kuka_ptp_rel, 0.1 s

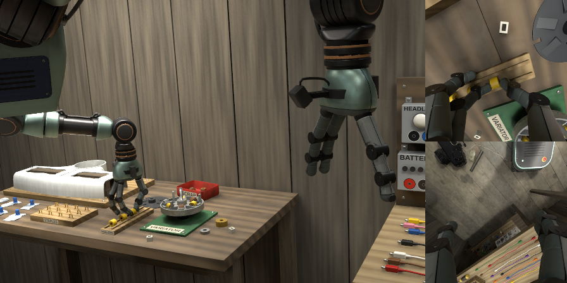R joints -30 130 108 -60 50 108, 447 -431 1121, 0 0 -100, 0 100 0, 126, tips 0 -75 146, 12 74 147, -12 74 147. L joints -17 44 98 42 -78 -162, 337 450 838, 0 0 -100, 98 22 0, 25, tips 0 15 145, 12 -41 146, -12 -14 147. Torso joints 836. Base. Camera 28 -981 1323, 37 91 -21, 92 -39 -7

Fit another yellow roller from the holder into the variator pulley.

L: GRIP(23.4)
